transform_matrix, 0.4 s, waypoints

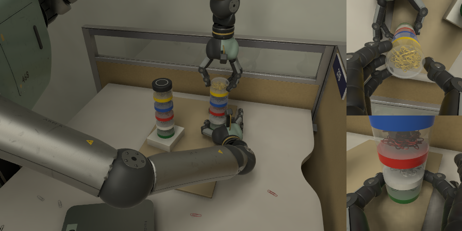R 620 106 39, -7 98 -19, 99 9 6, 51, tips 0 -36 144, 23 78 145, 0 32 146, -23 77 145. L 620 113 184, 0 -1 -100, -98 21 0, 53, tips 0 37 145, 23 -26 146, 0 -34 146, -23 -24 146. Base. Camera 468 -632 609, 0 81 -59, 100 -4 -5
right matrix: -0.081 0.994 -0.074 0.620 0.189 0.088 0.978 0.106 0.979 0.065 -0.195 0.039; gripper: 0.051; thumb: 0.000 -0.036 0.144; index: 0.023 0.078 0.145; middle: 0.000 0.032 0.146; ring: -0.023 0.077 0.145
left matrix: -0.212 -0.977 0.003 0.620 -0.977 0.212 -0.006 0.113 0.005 -0.004 -1.000 0.184; gripper: 0.053; thumb: 0.000 0.037 0.145; index: 0.023 -0.026 0.146; middle: 0.000 -0.034 0.146; ring: -0.023 -0.024 0.146
base: 0.000 0.000 0.000

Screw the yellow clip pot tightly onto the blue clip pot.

right matrix: -0.083 0.994 -0.074 0.620 0.188 0.089 0.978 0.106 0.979 0.067 -0.194 0.038; gripper: 0.036; thumb: 0.000 -0.006 0.135; middle: 0.000 -0.014 0.126; ring: -0.023 0.078 0.145
left matrix: -0.921 -0.390 0.005 0.620 -0.390 0.921 -0.001 0.112 -0.004 -0.003 -1.000 0.184; gripper: 0.038; thumb: 0.000 0.025 0.143; index: 0.023 -0.019 0.145; middle: 0.000 -0.028 0.145; ring: -0.023 -0.018 0.145
